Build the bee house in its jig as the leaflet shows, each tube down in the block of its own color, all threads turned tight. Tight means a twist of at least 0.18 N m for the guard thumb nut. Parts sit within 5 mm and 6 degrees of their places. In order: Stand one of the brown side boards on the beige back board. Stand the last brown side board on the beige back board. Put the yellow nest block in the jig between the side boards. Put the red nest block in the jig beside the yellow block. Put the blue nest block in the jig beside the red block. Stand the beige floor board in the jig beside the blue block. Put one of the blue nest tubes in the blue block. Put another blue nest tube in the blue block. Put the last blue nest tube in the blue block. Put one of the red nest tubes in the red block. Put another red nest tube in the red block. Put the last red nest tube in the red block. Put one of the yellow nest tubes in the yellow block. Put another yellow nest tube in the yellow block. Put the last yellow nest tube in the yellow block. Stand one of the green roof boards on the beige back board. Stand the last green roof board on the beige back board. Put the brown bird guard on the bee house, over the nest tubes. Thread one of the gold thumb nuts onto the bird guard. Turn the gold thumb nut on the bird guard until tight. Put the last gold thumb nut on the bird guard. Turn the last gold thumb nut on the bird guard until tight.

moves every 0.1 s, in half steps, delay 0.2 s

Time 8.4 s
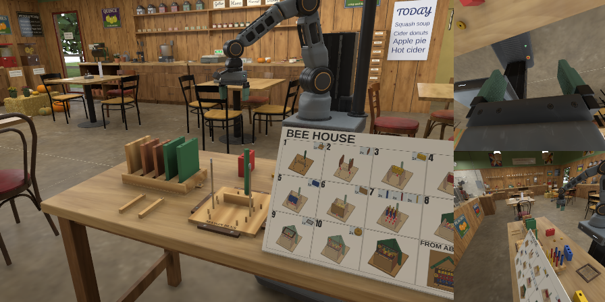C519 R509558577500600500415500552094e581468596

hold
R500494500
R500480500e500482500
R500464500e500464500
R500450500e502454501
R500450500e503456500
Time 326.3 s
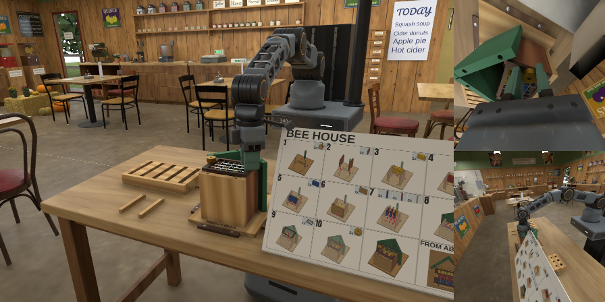C519 R516577440500600500507500400025e552505513

R500500500500556500500
R500500500500556500500
R500500500500556500500
R500500500500556500500
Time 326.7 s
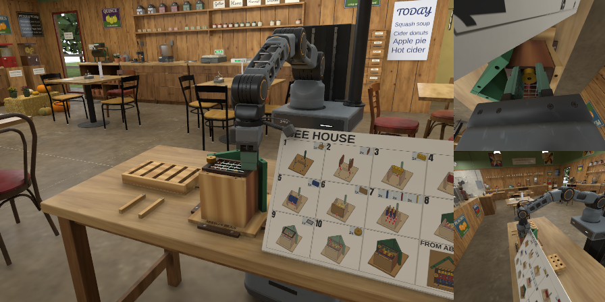C519 R516577440500600500472500404025e552505513

R500500500500556500500
R500500500500556500500
R500500500500554500510
R500500500500554500508
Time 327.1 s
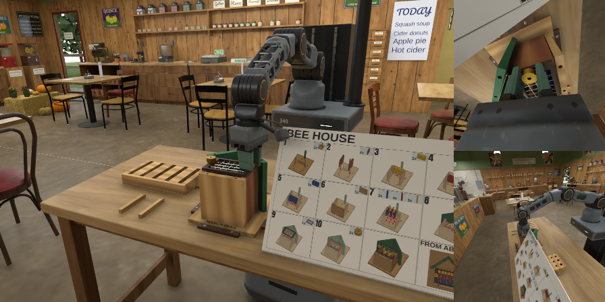C519 R516577440500600500433500426025e552505513

R500500500500552500500
R500500500500534500500
hold
hold
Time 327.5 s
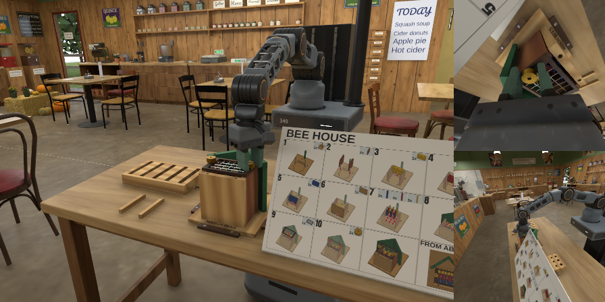C519 R516578440500600500410500456035e552505513

hold
hold
hold
R500500500500478500500
R500500500500452500500
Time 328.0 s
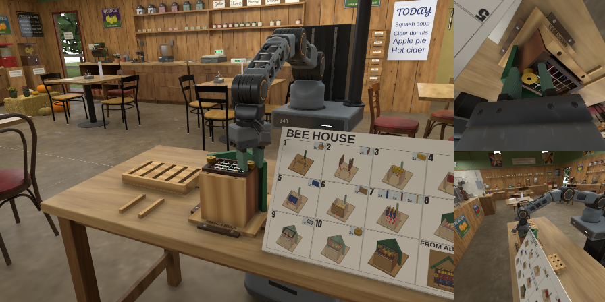C519 R516578440500600500410500457033e552505513

R500500500500424500500
R500500500500402500500
R500500500500392500500
R500500500500388500500
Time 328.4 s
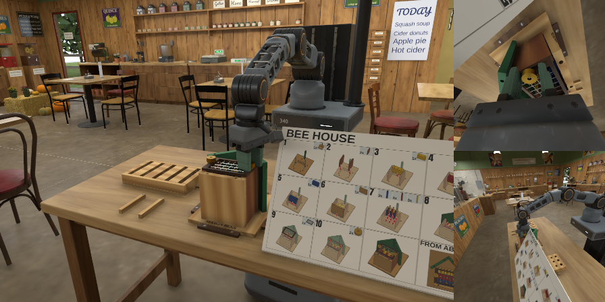C519 R516578440500600500441500419033e552505513

R500500500500388500500
R499500502500392500483
R499500502500410500500
R500498500500434500500
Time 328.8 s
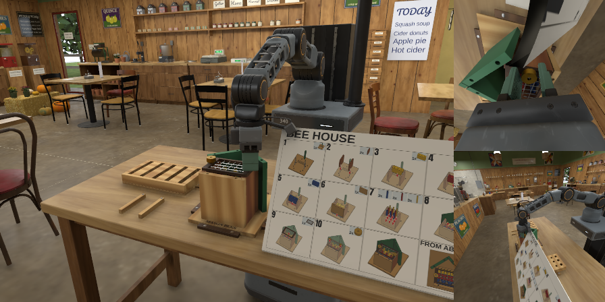C519 R516578440500600500516500401033e552505513

R500498500500464500500
hold
R500500500
hold
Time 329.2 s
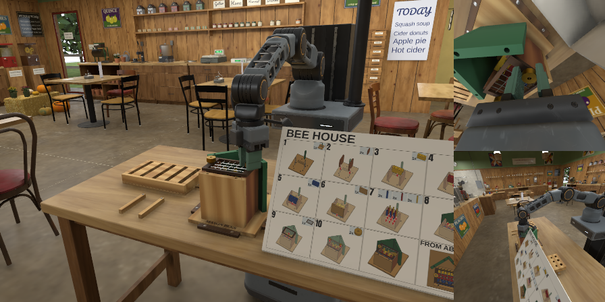C519 R516577440500600500545500411024e552505513

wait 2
R500500500500522500500
R500500500500544500500
R500500500500554500500
R500500500500556500500
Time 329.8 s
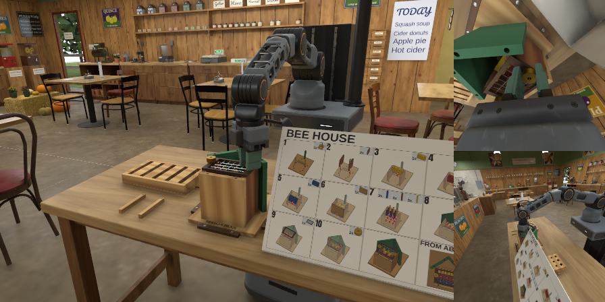C519 R516577440500600500536500407023e552505513

R500500500500556500500
R500500500500556500500
R500500500500556500500
R500500500500556500500
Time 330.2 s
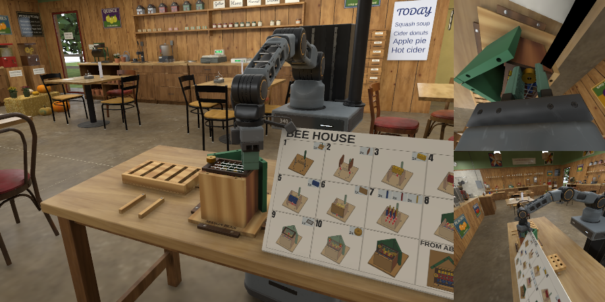C519 R516577440500600500497500400023e552505513

R500500500500554500500
R500500500500552500500
R500500500500490500500
hold
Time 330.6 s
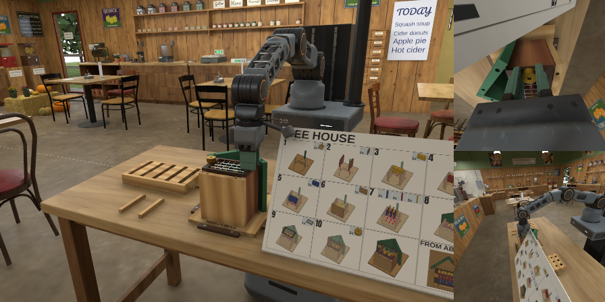C519 R516577440500600500459500409023e552505513

hold
hold
hold
R500500500500508500500
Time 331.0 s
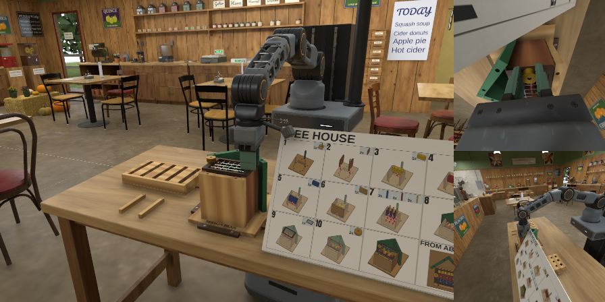C519 R516577440500600500467500406023e552505513

R500500500500518500500
R500500500500526500500
R500500500500526500500
R500500500500518500500
hold
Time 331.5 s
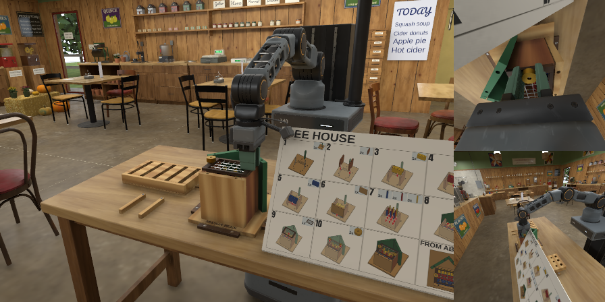C519 R516577440500600500456500410023e552505513

hold
R500500500500502500513
hold
hold
hold
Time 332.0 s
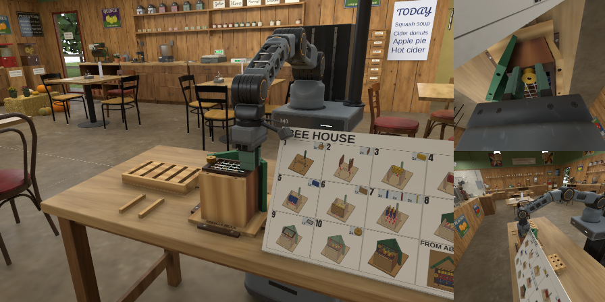C519 R516577440500600500452500413023e552505513

hold
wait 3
R500486500
R501470503
R505450511
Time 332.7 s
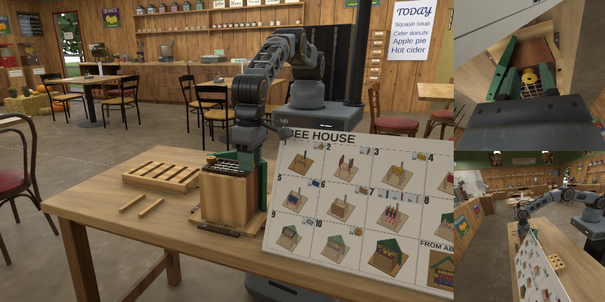C519 R516577440500600500451500413036e552505513

R513438524
R524426546
R534424567
R540424579
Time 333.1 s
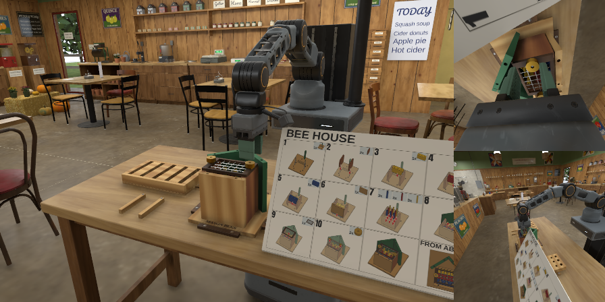C519 R518567443500600500451500413036e554492518

R539430581
R536440571
R529452559
R520466541
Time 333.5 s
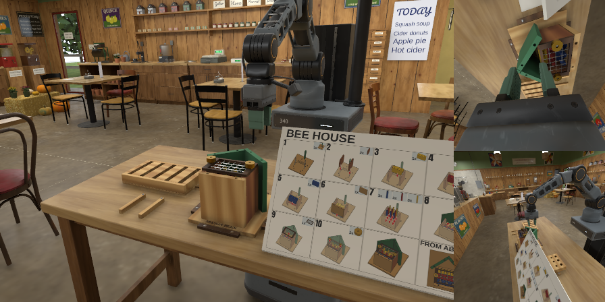C519 R525552459500600499451499413036e561471532

R512480525
R505492511
R502498504
hold
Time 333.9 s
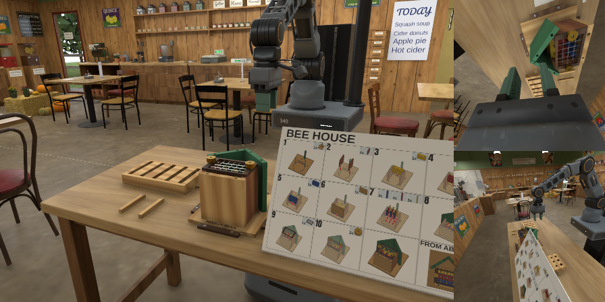C519 R529546467500600500451500413036e564466537

hold
hold
hold
hold
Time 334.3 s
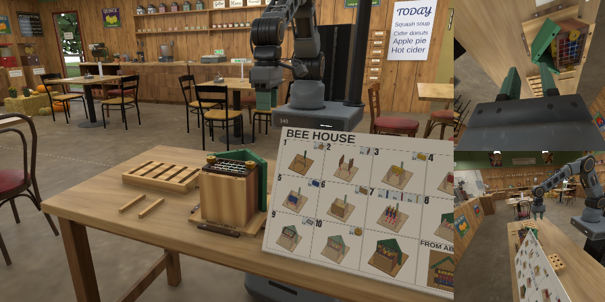C519 R530545467500600500451500413036e564466538

hold
hold
hold
hold
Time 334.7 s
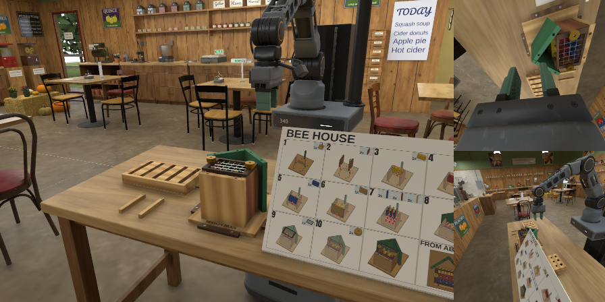C519 R530545467500600500451500413036e564466538

done
